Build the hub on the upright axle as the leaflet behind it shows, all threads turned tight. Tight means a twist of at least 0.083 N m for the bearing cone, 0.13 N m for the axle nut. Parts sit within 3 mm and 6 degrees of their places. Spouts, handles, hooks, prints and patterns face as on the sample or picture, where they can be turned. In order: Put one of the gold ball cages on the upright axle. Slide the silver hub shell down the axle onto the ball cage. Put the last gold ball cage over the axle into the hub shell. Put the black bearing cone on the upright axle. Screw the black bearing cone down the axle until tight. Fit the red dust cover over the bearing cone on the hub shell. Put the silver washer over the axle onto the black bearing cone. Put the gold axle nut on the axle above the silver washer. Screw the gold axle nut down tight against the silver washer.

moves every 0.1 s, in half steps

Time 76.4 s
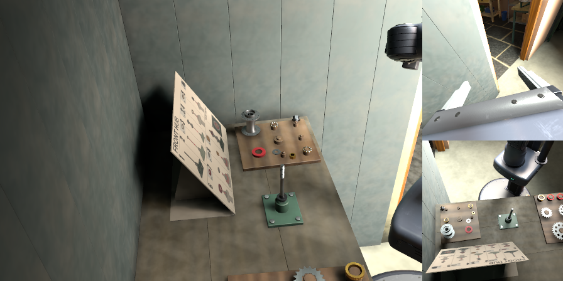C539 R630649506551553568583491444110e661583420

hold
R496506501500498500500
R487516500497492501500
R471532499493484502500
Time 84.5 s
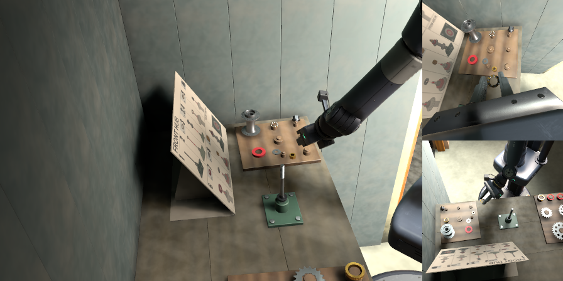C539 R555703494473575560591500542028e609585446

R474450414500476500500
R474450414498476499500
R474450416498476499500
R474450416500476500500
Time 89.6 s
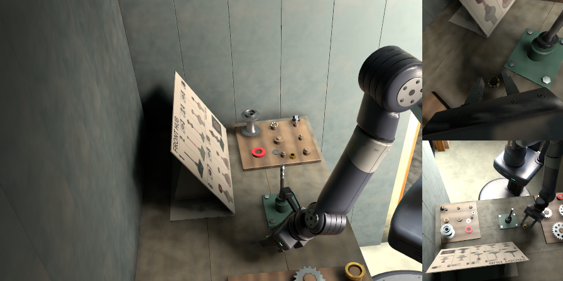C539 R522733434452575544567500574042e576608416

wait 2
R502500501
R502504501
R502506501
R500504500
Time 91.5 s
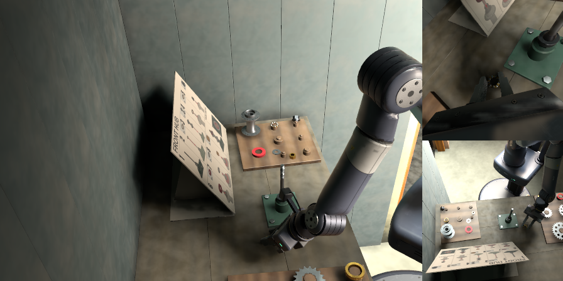C539 R521733434452575544567500574028e576609416

R502472501
R502458501
R503448503
R515432513
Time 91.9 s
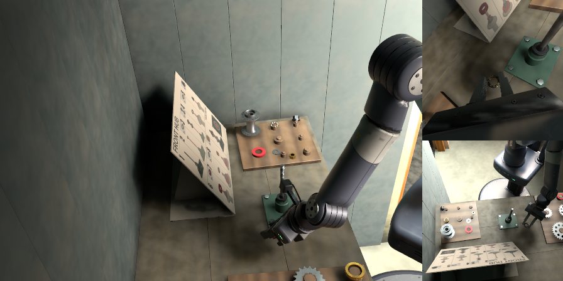C539 R522725434452575544567500574028e582602418

R524420522
R532414531
R537414537
R537416537
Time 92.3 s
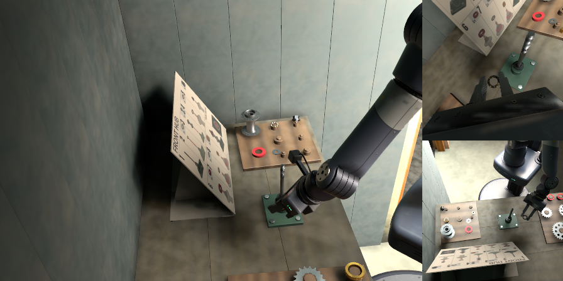C539 R528707440451576544567500574028e599590425

R537416537500500500500
R539414537
R537418537
R535426536
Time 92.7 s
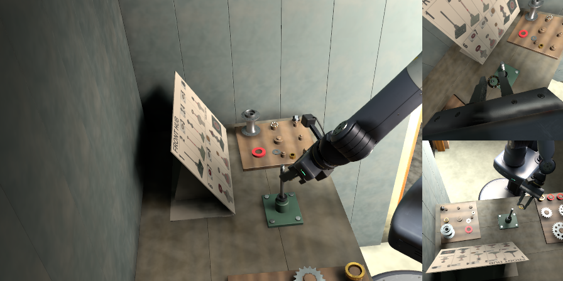C539 R536688448451576544567500574028e621581432

R532442531
R521476519
R508508509
R501514504
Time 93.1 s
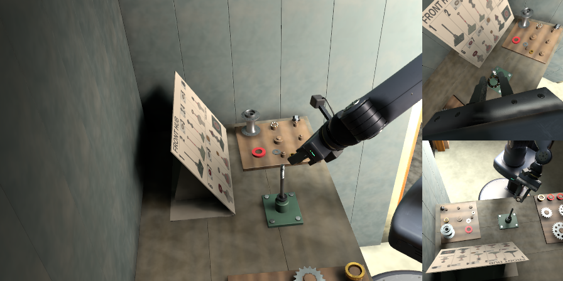C539 R540682452451576544567500574028e630580434

R499506502
hold
hold
hold
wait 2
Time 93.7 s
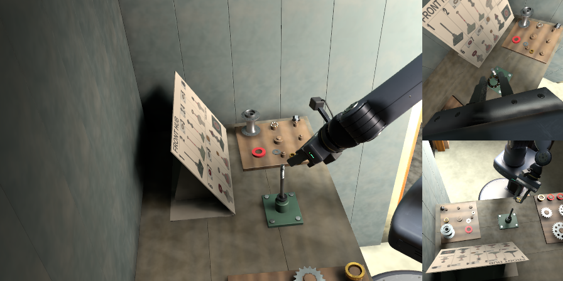C539 R540683452451576544567500574028e629580434

R491504510
R479510521
R470516530
R467522532
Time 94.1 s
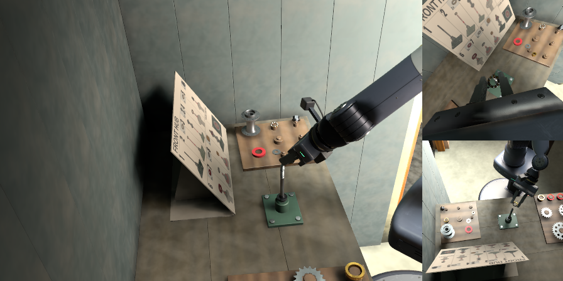C539 R535686457452576544567500574028e624581435

R478528523
R491530510
R499534502
R502540501
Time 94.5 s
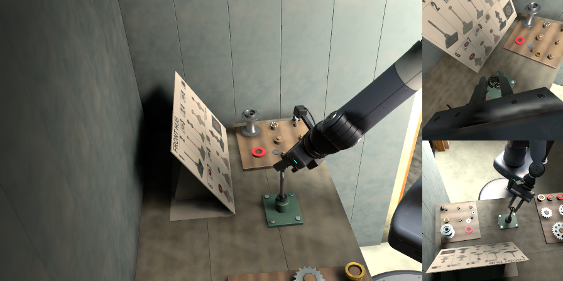C539 R533693459452576544567500574028e615583435

R502556501
R500572500500498500500
R502580501
R502574501
